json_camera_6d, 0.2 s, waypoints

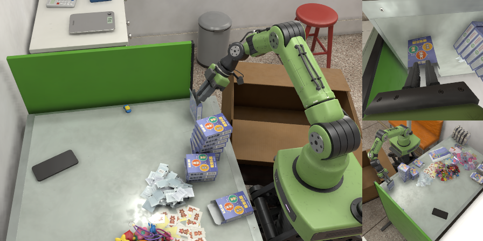R 78 -95 1430, -58 68 46, 29 69 -66, 18. Camera 1836, 1 -69 -73
{"arm": {"position": [0.078, -0.095, 1.430], "rotation": [0.763, 0.246, 0.598, 0.292, 0.693, -0.659], "gripper": 0.018}}

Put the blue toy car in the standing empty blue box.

{"arm": {"position": [0.083, -0.105, 1.421], "rotation": [0.762, 0.246, 0.598, 0.292, 0.695, -0.657], "gripper": 0.018}}
